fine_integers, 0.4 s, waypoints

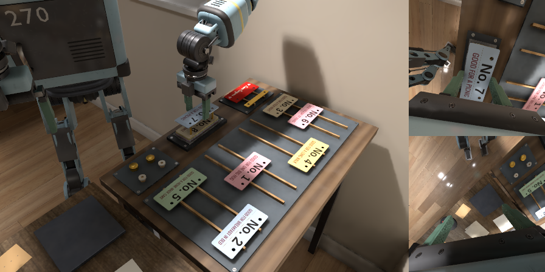R 425 -80 255, 0 0 -100, 0 100 0, 110. L 229 333 71, 0 1 -100, 87 50 0, 57. Base. Camera 976 110 627, -73 24 -64, 32 95 -2
42468,-8013,25454,7,31411,0,11000,22889,33292,7102,-15746,-27152,-92,5712,0,0,0

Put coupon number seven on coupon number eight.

42468,-8013,25448,7,31413,1,11000,22902,33317,6254,-15754,-27157,-105,5112,0,10,-1
